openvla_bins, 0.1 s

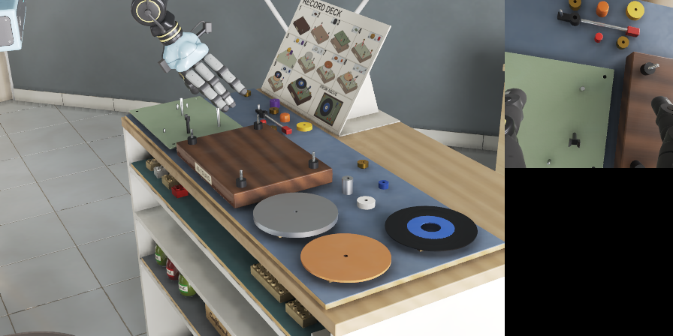R -105 -187 1986, 48 70 53, 53 26 -81, 152, tips 0 -90 176, 30 125 157, 0 90 178, -30 124 157. Base. Camera 795, -4 -90 -42

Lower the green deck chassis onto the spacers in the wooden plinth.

120 126 132 131 142 126 255 128 128 128 128 128 128 128 128 128 128 128 128 128 128 128
